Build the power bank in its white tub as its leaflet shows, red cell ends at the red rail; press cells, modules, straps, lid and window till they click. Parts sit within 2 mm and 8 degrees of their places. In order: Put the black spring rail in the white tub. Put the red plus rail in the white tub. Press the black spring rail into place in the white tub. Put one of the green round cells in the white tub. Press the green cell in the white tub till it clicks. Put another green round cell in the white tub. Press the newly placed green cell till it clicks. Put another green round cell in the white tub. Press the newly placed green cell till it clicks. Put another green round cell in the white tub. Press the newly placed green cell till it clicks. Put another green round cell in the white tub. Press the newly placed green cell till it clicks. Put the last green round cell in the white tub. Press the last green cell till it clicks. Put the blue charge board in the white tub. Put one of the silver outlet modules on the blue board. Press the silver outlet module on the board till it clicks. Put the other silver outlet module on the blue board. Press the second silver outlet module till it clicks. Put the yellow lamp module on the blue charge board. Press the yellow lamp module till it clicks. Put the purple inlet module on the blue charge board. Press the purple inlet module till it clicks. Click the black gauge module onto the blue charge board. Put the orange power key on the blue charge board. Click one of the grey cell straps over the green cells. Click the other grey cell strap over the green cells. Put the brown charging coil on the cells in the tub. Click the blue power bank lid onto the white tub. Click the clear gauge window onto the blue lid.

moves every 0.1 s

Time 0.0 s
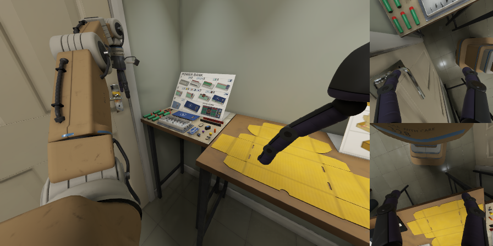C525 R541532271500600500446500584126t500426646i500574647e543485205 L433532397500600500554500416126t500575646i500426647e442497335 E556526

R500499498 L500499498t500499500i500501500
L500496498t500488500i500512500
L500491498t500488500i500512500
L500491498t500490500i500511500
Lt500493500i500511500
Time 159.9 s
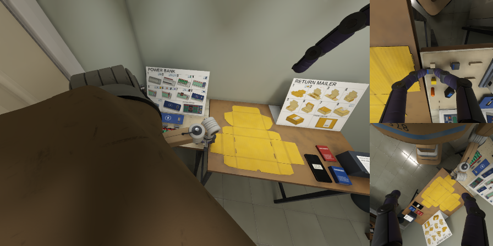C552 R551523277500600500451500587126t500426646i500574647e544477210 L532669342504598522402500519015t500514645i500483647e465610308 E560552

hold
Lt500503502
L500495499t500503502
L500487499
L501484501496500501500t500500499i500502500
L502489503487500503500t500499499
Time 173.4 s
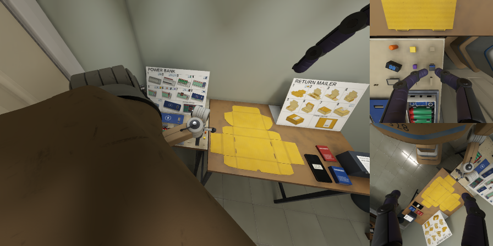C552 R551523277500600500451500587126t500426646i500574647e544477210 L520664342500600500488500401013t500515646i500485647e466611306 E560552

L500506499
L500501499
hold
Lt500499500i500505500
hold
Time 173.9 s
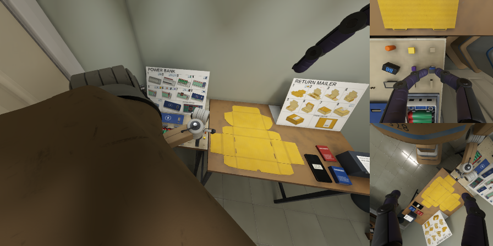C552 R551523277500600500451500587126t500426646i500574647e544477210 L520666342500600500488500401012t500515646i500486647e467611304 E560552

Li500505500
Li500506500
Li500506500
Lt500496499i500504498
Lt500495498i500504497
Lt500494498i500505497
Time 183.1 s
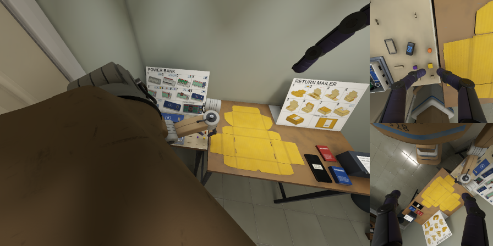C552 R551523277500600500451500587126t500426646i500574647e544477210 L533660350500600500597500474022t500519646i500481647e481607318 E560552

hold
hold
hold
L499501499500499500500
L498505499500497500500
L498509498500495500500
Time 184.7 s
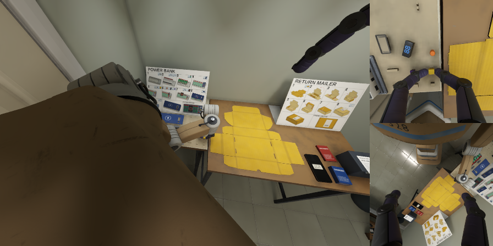C552 R551523277500600500451500587126t500426646i500574647e544477210 L532667350500600500598500481012t500514646i500486647e484608311 E560552

Lt500495500i500506500
Lt500498499i500504498
Lt500497498i500506497
hold
Li500505498
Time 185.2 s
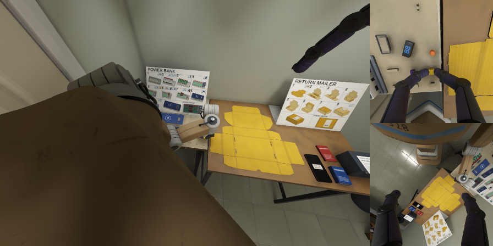C552 R551523277500600500451500587126t500426646i500574647e544477210 L532667350500600500598500481008t500513646i500488647e484608311 E560552

hold
hold
L499496499
L499492499
L500485499
L498480499500502500500
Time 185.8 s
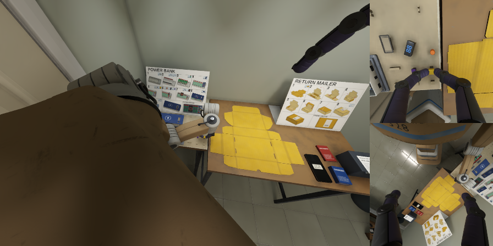C552 R551523277500600500451500587126t500426646i500574647e544477210 L532664350500600500598500481008t500513646i500488647e483608314 E560552

L485481500500513500500
L472485501499526500500
L469491501499533500500e474502502
L474497501500534500500e480502496
L475499501500536500500
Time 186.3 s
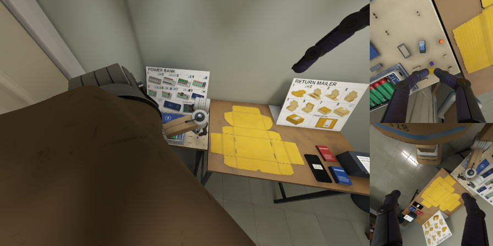C552 R551523277500600500451500587126t500426646i500574647e544477210 L522658351501600500583500444008t500513646i500488647e469608317 E560552

L473500501500537501500
L470501501500538501500
L468501501500538500500
L468502501500538500500
L470502501501537500500
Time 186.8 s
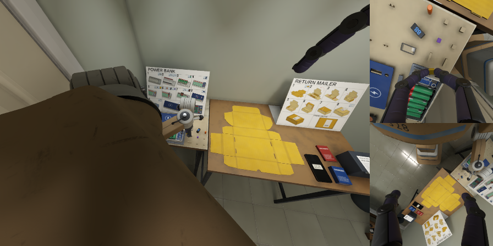C552 R551523277500600500451500587126t500426646i500574647e544477210 L506660352501600500526499403008t500513646i500488647e459610308 E560552

L477501501501529501500
L483500500500521501500
L491499500500511501500
L497499499
hold
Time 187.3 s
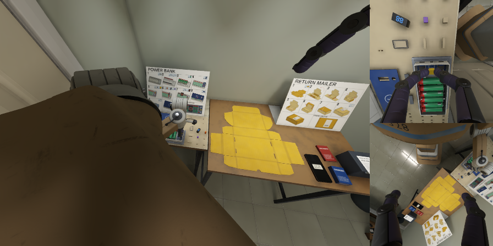C552 R552523277500600500451500587126t500426646i500574647e545477210 L496661353500600500485500401008t500513646i500488647e457611303 E560552

L500498498500500500500
hold
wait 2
L498501499
L497503499501499500500
L498504499
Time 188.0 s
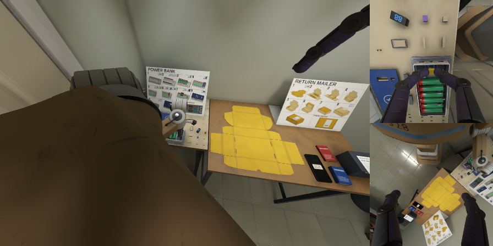C552 R552523277500600500451500587126t500426646i500574647e545477210 L496661353500600500486500401008t500513646i500488647e457611302 E560552

L499505499
L500505499
L500504499t500498499i500504499
Lt500499500i500501500
Lt500501500i500499500
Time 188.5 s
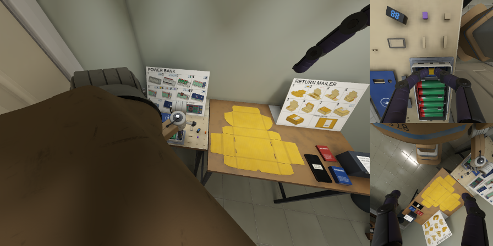C552 R552523277500600500451500587126t500426646i500574647e544477210 L496664354500600500486500401009t500513646i500488647e458611301 E560552

Lt500503500i500497500
Lt500503500i500497500
L500499499
hold
hold
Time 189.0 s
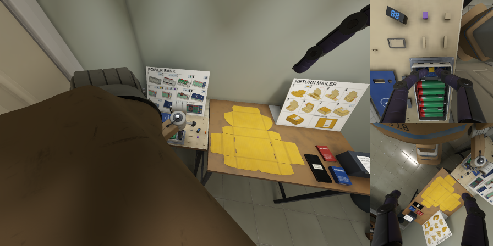C552 R552523277500600500451500587126t500426646i500574647e545477210 L496665354500600500486500401015t500516646i500484647e459611301 E560552

hold
hold
hold
L500492499
L500486499500503500500t500499499i500500499
L502489500501517499500t500499500
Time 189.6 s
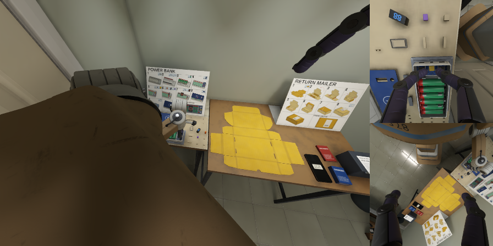C552 R552523277500600500451500587126t500426646i500574647e545477210 L496662354500600501484501401015t500516646i500484647e457611302 E560552

L504495501501531499500
L505498501501538499500
L505499502502539498500
L506498502502540498500
L505499501502536499500
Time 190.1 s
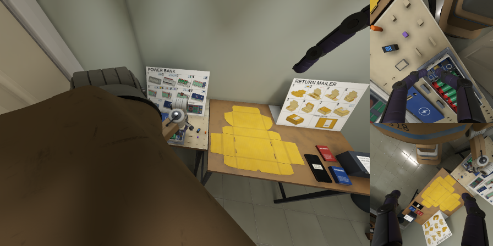C552 R552523277500600500451500587126t500426646i500574647e545477210 L499661355504600502425504434015t500516646i500484646e462612298 E560552

L502504500502521499500
L501509499
L500510499
L499508499
L499509498
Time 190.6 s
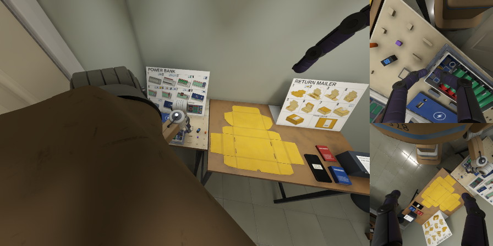C552 R552523277500600500451500587126t500426646i500574647e544477211 L500664356505600503414506449013t500514645i500484646e465612296 E560552

L500511498500500500500t500504502
L500510499t500507503
Lt500510505
Lt500511506
Lt500513506
Lt500514507
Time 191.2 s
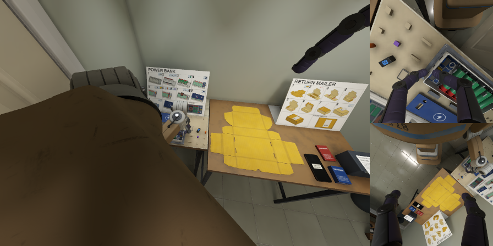C551 R552523277500600500451500587126t500426646i500574647e545478212 L500665357504600503414505449009t500510642i500484646e466612297 E560552

Lt500515507
Lt500520507i500497500
L500505499t500521507
L499501498t500523507
L498493498t500522507
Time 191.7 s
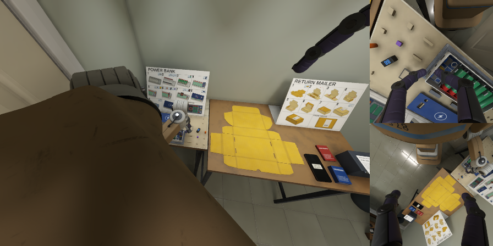C552 R552523277500600500451500587126t500426646i500574647e544478211 L500664356505600503414505450017t500516645i500482646e465612297 E560552

L498486497499497500500i500501500
L503486496499484500500i500501500
L509489496499471499500t500493498
L514492496498466499500t500486496e497498517
L516494497498465500500t500486496
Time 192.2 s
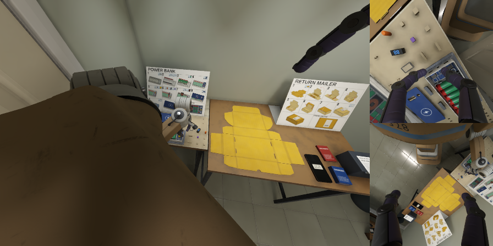C552 R552523277500600500451500587126t500426646i500574647e545477210 L504659355504600502438504422027t500526648i500483646e462611302 E560552

L513496497498465500500
L511497497498464499500
L510498497499465500500
L510498497499464500500
L511498497499464500500
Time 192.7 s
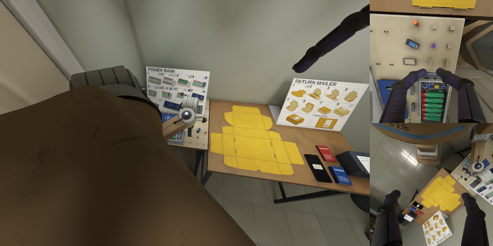C552 R551523277500600500451500587126t500426646i500574647e544477210 L510658354502600502500502400019t500518646i500483646e463610309 E560552

L511499497499464500500
L512500497499464500500
L512499496499465500500
L512499496499465500500
L512500496499464500500
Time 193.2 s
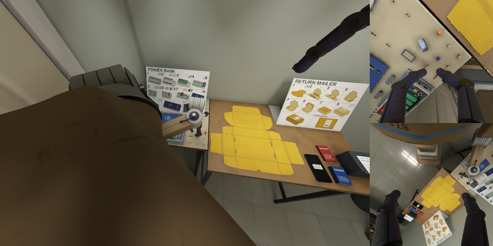C552 R552523277500600500451500587126t500426646i500574647e544477210 L516659353501600501557500418019t500518646i500483646e467609315 E560552

L512499497499464500500
L511499497500465500500
L509499497500471500500
L507499497500481500500
L503499498500490500500
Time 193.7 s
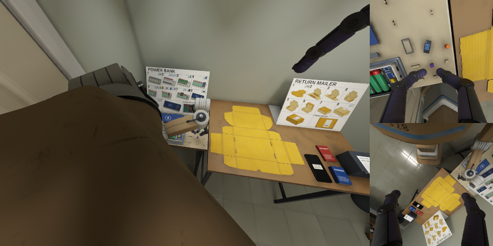C552 R551523277500600500451500587126t500426646i500574647e544477210 L522660352500600500594500465019t500518646i500483646e472608318 E560552

hold
hold
L500498498500500500500
hold
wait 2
L499501499500499500500
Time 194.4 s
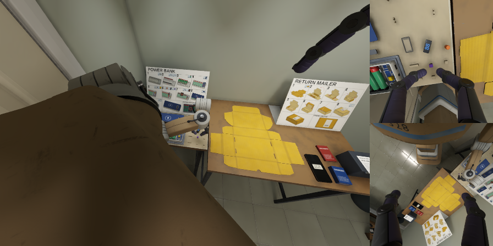C552 R551523277500600500451500587126t500426646i500574647e544477210 L523660351500600500596500471019t500518646i500483646e472608319 E560552

L499506499500497500500
L499510499500496500500
L499513498500495500500
L499514498
L499512498
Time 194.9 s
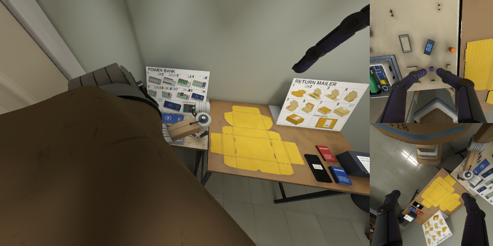C552 R551523277500600500451500587126t500426646i500574647e544477210 L522666352500600499597500477019t500518646i500483646e476609313 E560552

L500506498
L500501499
hold
L499498499t500495500i500504500
hold
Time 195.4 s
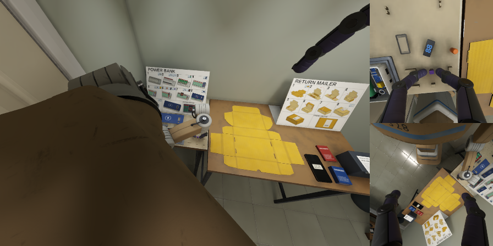C552 R551523277500600500451500587126t500426646i500574647e544477210 L522668352500600500597500477017t500517646i500483646e477609311 E560552

Lt500495500i500505500
Lt500495500i500505500
Lt500495500i500505500
Lt500499500i500501500
Lt500497498i500505497
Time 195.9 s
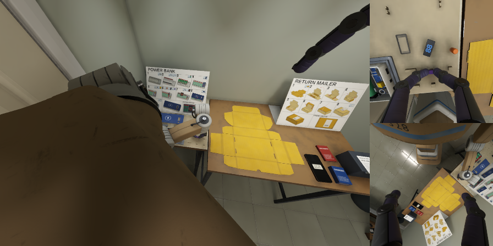C552 R551523277500600500451500587126t500426646i500574647e544477210 L522668352500600500597500477007t500512647i500488647e477609312 E560552

hold
Lt500495498i500506498
hold
Lt500496499
hold
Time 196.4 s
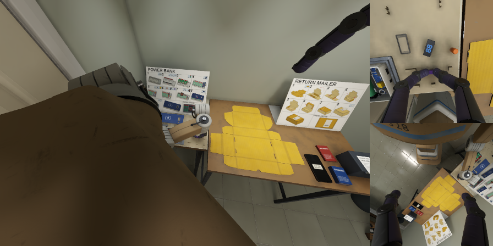C552 R551523277500600500451500587126t500426646i500574647e544477210 L522668352500600500597500477006t500511646i500488647e477609311 E560552

hold
L500495499
L500491499
L499485499
L496481499
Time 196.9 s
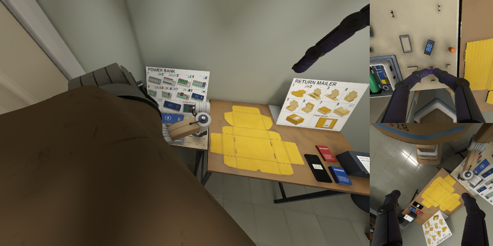C552 R551523277500600500451500587126t500426646i500574647e544477210 L522665352500600500597500477006t500511646i500488647e475609315 E560552

L482482504500499500500
L466486510500497500500
L455493513500496500500
L453499513500496500500
L457501512500497500500
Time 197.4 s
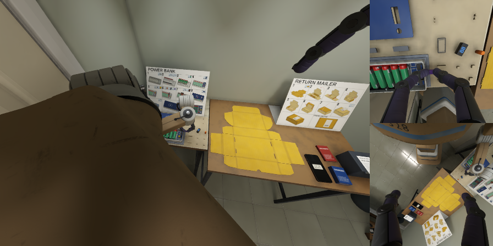C552 R551523277500600500451500587126t500426646i500574647e545477210 L502660358501600500598499483006t500511646i500488647e460608317 E560552

L466502510500497501500
L477501506e495502493
L486500503500499501500e499502493
hold
L497499499
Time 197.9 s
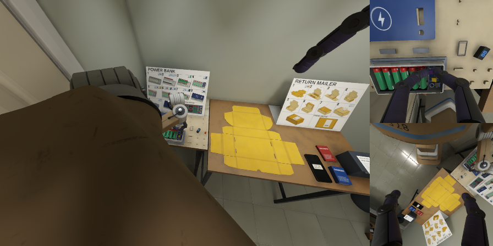C552 R552523277500600500451500587126t500426646i500574647e545477210 L493661361500600500599500485006t500511646i500488647e457608313 E560552

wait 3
L500498499
hold
hold
L505498497
L511497495
